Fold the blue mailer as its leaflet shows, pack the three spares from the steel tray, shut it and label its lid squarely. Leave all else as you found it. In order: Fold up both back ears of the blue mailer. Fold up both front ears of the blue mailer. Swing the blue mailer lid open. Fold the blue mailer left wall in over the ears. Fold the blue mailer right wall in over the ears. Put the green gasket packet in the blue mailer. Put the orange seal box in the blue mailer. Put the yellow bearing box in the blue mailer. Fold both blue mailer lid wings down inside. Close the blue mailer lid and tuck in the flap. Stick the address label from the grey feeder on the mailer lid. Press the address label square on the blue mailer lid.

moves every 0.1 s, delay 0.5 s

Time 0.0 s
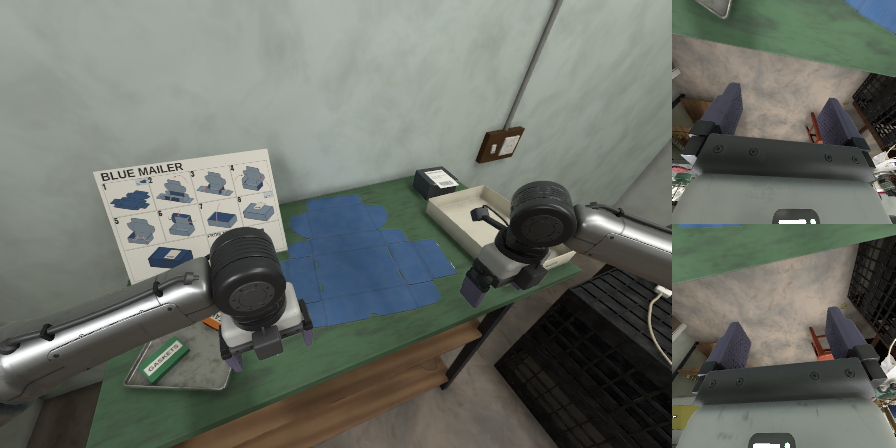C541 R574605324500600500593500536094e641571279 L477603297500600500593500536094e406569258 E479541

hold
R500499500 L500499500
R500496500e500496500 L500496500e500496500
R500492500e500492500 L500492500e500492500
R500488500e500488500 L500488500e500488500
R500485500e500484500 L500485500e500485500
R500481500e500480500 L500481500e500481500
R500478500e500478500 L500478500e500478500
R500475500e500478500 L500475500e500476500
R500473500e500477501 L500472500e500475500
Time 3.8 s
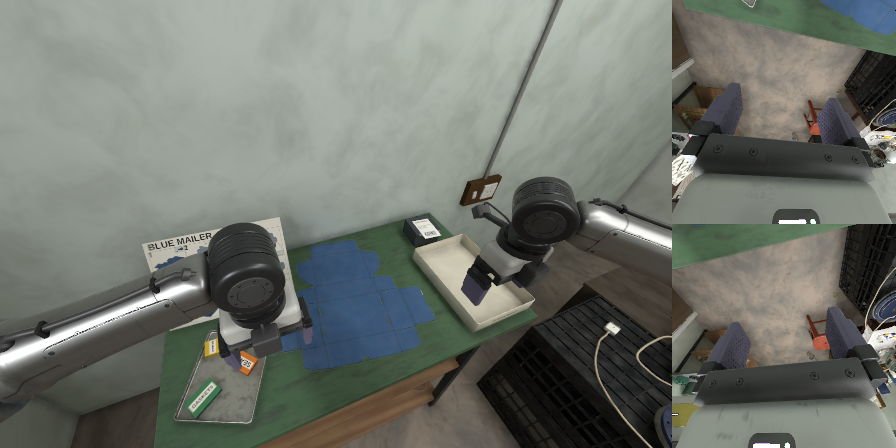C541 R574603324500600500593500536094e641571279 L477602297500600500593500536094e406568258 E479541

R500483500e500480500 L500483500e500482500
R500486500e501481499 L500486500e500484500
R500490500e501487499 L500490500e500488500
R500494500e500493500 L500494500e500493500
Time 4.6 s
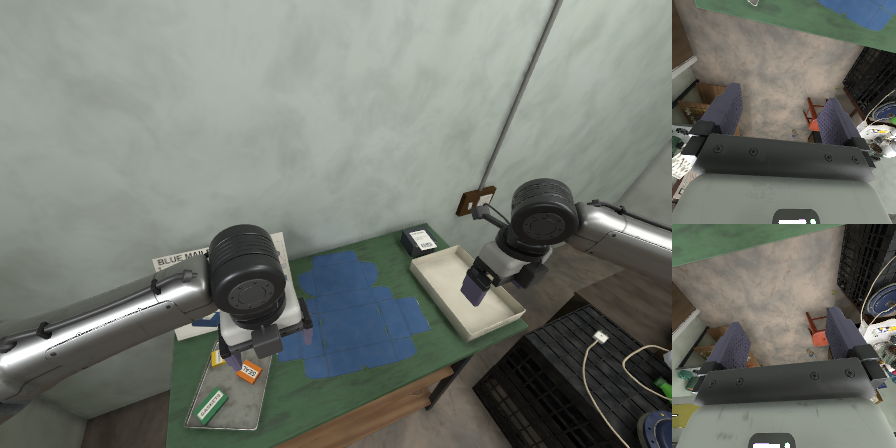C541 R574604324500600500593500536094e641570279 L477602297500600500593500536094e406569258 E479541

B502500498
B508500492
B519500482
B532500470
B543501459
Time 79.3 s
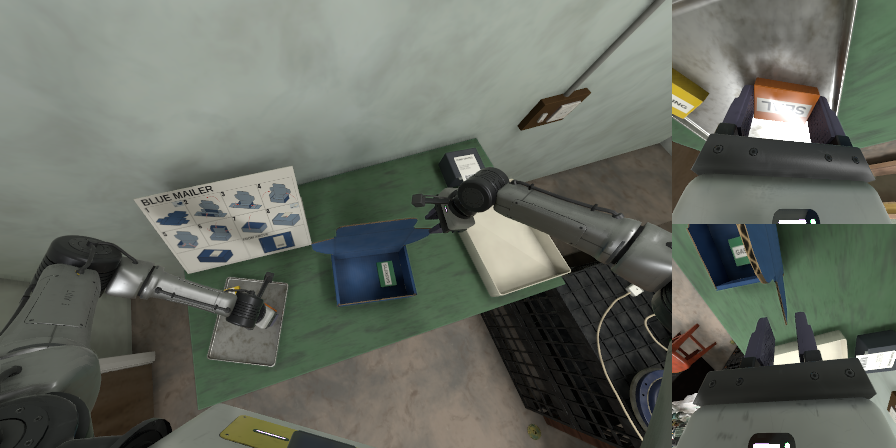C569 R566664313478597496487501599028e619582257 L445719260500600500587500451066e383620275 E513569

L501485501
L506476504e497489507
L512470507500501500500e500488512
L520471512500506500500
L526476516500512500500
L533480521500521500500
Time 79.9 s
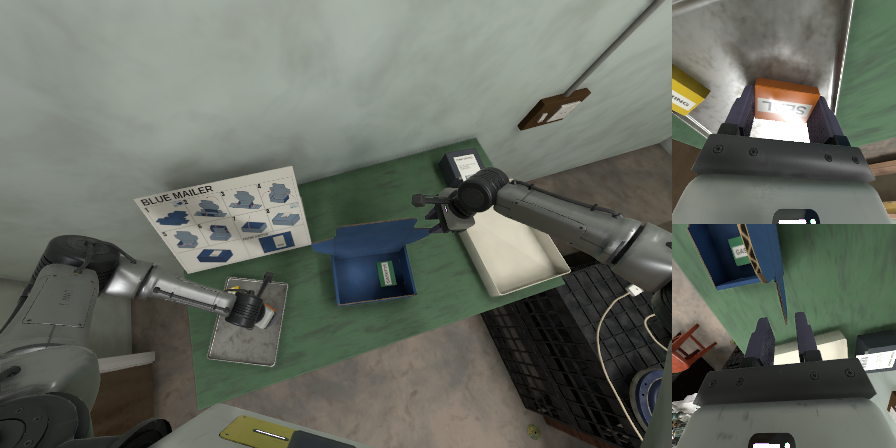C569 R566664313478597496487501599028e619582257 L445717260500600500587500451064e383620275 E513569

L539482524500529500500
L543485526500533500500e543489535
L545488525500533500500e548488534
L546491521500529500500
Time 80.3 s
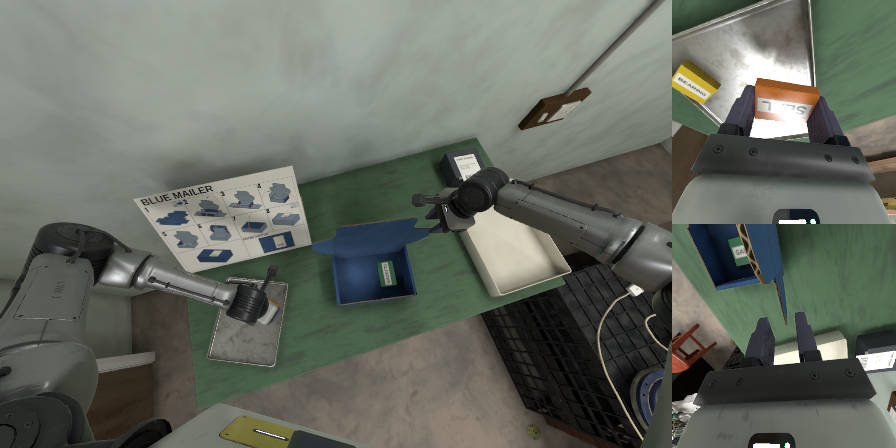C569 R565664313478597496487501599028e620582257 L451705264500600500584500446064e383615279 E513569

L546494515500523500500
L546498510500515500500
L548500508500510500500
L549501506500507500500e548503507
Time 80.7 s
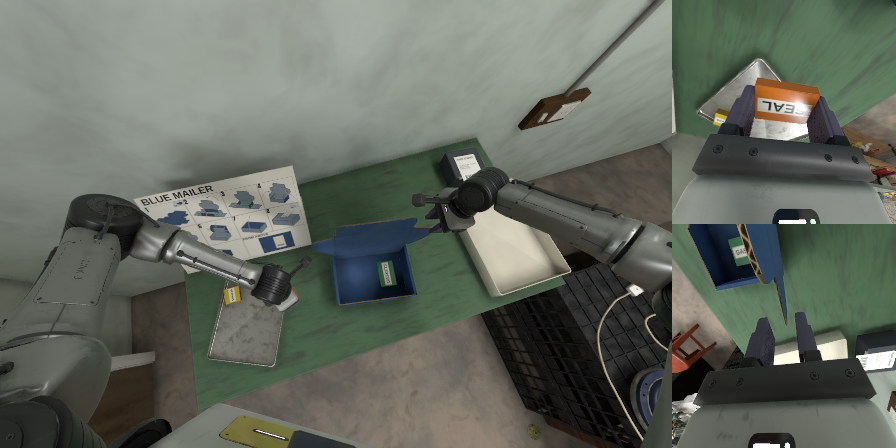C569 R565664313478597496487501599028e620582257 L467698274500600500555500417064e396612291 E513569

L551501506500506500500
L552502506500505500500
L551503506500505500500
L548502506500504500500
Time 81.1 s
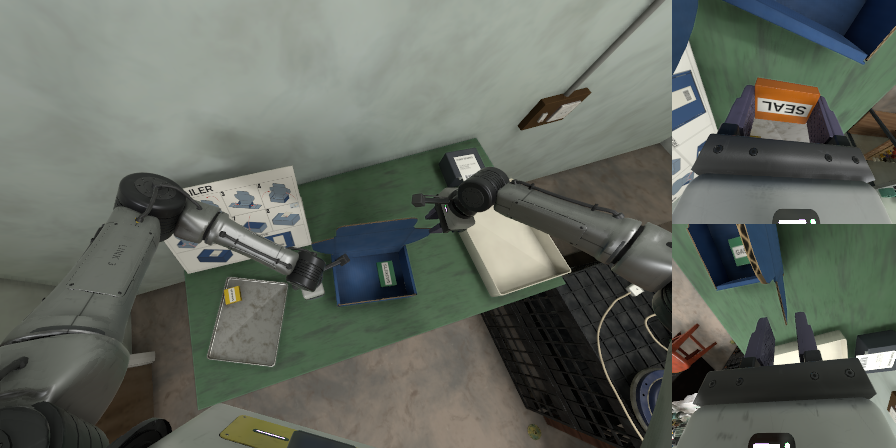C569 R566664313478598496487501599028e619582257 L487696280500600500528500404064e416610301 E513569

L544502506500504500500e541502494
L537501505500503499500e535501494
L530501504501503499500
L518501502
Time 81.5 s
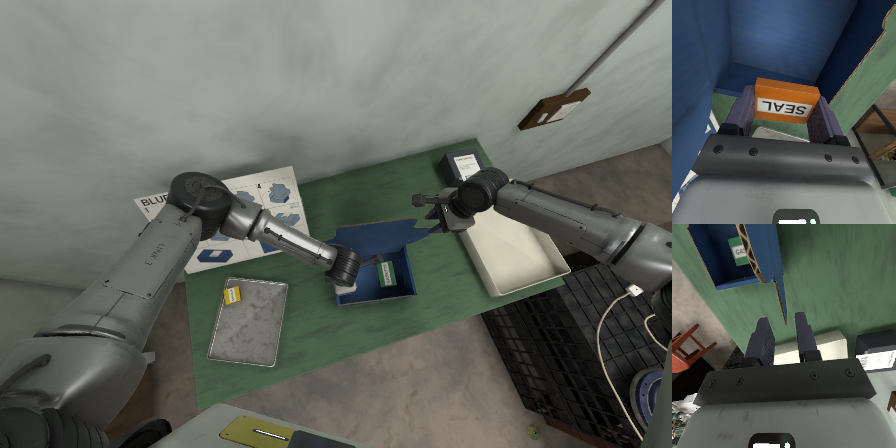C569 R566664313478597496487501599028e619582257 L508697283500600500519500402064e436612302 E513569

L510501501500501500500
hold
hold
hold
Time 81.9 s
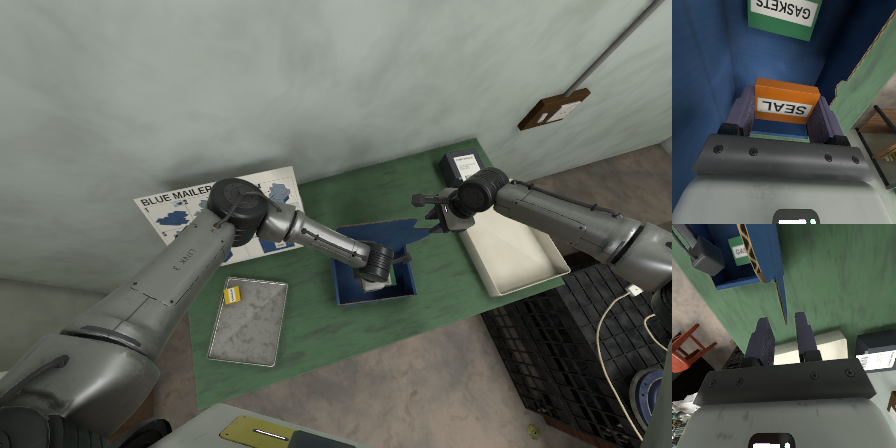C569 R566664313478598496487501599028e619582257 L526698285500600500514500401064e453614300 E513569

L499517502
L499534504
L499542504
L500539504
